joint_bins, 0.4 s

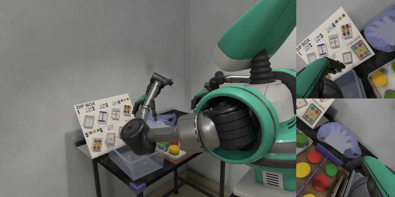R joints 29 90 -17 123 -110 62 -142, 478 -345 962, 0 0 -100, 100 0 0, 96, tips 15 -12 123, 21 106 124, 4 106 125, -13 107 122, -28 104 102. L joints 79 17 -57 94 37 -98 56, 575 4 997, 0 0 -100, -100 0 0, 96, tips 15 12 123, 21 -106 124, 4 -106 125, -13 -107 122, -28 -104 102. Torso joints 223. Base. Camera -156 694 1341, 70 -67 -24, -70 -71 -5

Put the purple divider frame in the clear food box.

129 126 129 128 126 131 128 255 128 128 128 128 128 128 128 128 128 128 128 128 128 128 128 128 129 128 129 128 128 128 255 128 128 128 128 128 128 128 128 128 128 128 128 128 128 128 128 131 52 120
